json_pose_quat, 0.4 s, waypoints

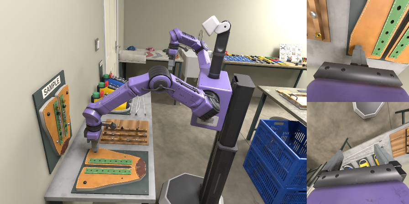R 323 -225 318, 0 0 -100, 0 100 0, 94. L 561 426 33, 1 0 -100, -28 96 0, 0. Base. Camera 141 1113 707, 19 -87 -45, -97 -25 8
{"right": {"position": [0.323, -0.225, 0.318], "rotation": [0.001, 0.000, 1.000, 0.001], "gripper": 0.094}, "left": {"position": [0.561, 0.426, 0.033], "rotation": [0.005, -0.143, 0.990, 0.002], "gripper": 0.000}, "base": [0.000, 0.000, 0.000]}

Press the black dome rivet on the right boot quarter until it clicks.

{"right": {"position": [0.326, -0.224, 0.318], "rotation": [0.000, 0.000, 1.000, 0.000]}, "left": {"position": [0.561, 0.426, 0.036], "rotation": [0.000, -0.141, 0.990, 0.000]}}
